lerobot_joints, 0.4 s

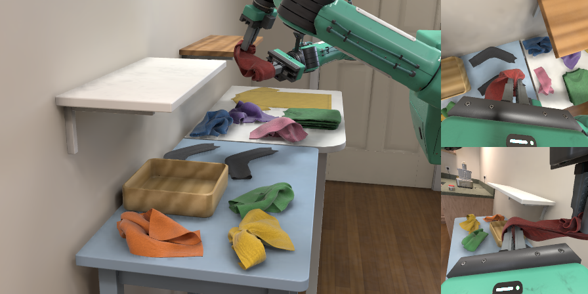R joints 91 58 -92 128 15 -12 53, 558 -64 1077, 52 85 -7, 80 -46 37, 4. L joints 116 3 -89 77 96 -81 50, 620 -138 1138, 38 -19 -91, -44 -90 0, 7. Torso joints 537. Base. Camera 376 1408 1328, 19 -93 -31, -98 -21 1
{"right_j1.pos": 91.5, "right_j2.pos": 58.2, "right_j3.pos": -92.1, "right_j4.pos": 127.9, "right_j5.pos": 15.3, "right_j6.pos": -11.6, "right_j7.pos": 53.0, "right_grip.pos": 3, "left_j1.pos": 116.1, "left_j2.pos": 3.3, "left_j3.pos": -89.5, "left_j4.pos": 77.5, "left_j5.pos": 95.9, "left_j6.pos": -81.1, "left_j7.pos": 49.9, "left_grip.pos": 6, "t1.pos": 536.9, "forward.pos": 0.0, "left.pos": 0.0, "turn_left.pos": 0.0}

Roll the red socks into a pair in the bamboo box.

{"right_j1.pos": 91.9, "right_j2.pos": 58.1, "right_j3.pos": -92.6, "right_j4.pos": 128.2, "right_j5.pos": 6.7, "right_j6.pos": -11.9, "right_j7.pos": 43.8, "right_grip.pos": 0, "left_j1.pos": 115.7, "left_j2.pos": 2.6, "left_j3.pos": -88.9, "left_j4.pos": 75.7, "left_j5.pos": 97.6, "left_j6.pos": -82.6, "left_j7.pos": 47.2, "left_grip.pos": 5, "t1.pos": 536.9, "forward.pos": 0.0, "left.pos": 0.0, "turn_left.pos": 0.0}
